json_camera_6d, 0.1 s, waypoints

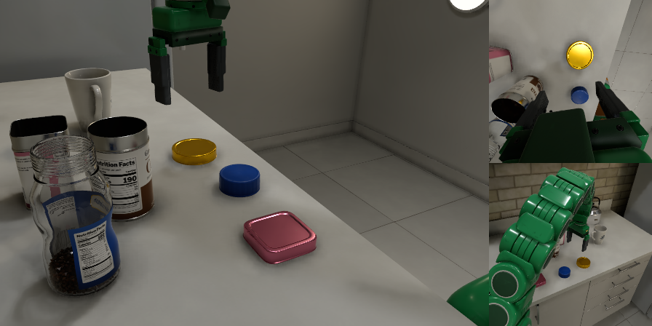R -85 -117 684, -2 90 44, 72 -29 63, 94. Camera 343, 2 -90 -44
{"arm": {"position": [-0.085, -0.117, 0.684], "rotation": [-0.698, -0.325, 0.638, 0.715, -0.294, 0.634], "gripper": 0.094}}

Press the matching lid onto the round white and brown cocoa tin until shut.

{"arm": {"position": [-0.088, -0.101, 0.742], "rotation": [-0.730, -0.319, 0.605, 0.683, -0.312, 0.660], "gripper": 0.094}}
